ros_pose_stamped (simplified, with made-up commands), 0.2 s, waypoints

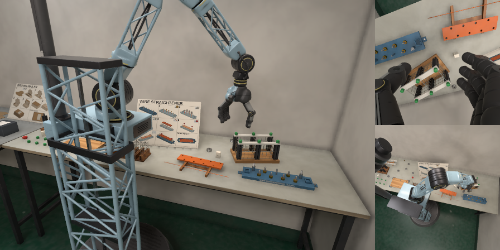R 365 -480 278, 6 3 -100, 22 97 4, 99, tips 0 -67 176, 30 56 178, 0 56 178, -30 56 178. Base. Camera -694 -687 653, 85 38 -36, 41 -91 2
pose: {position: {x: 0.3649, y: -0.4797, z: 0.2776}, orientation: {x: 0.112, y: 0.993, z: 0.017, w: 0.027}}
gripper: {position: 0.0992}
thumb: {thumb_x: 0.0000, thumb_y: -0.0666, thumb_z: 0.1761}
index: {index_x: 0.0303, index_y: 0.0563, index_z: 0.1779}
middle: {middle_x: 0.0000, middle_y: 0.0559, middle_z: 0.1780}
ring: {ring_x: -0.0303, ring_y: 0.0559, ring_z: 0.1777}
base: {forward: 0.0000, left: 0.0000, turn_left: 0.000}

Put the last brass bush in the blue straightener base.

pose: {position: {x: 0.3768, y: -0.4308, z: 0.3010}, orientation: {x: 0.099, y: 0.994, z: 0.031, w: 0.035}}
gripper: {position: 0.0807}
thumb: {thumb_x: 0.0000, thumb_y: -0.0571, thumb_z: 0.1761}
index: {index_x: 0.0303, index_y: 0.0454, index_z: 0.1779}
middle: {middle_x: 0.0000, middle_y: 0.0449, middle_z: 0.1780}
ring: {ring_x: -0.0303, ring_y: 0.0444, ring_z: 0.1777}
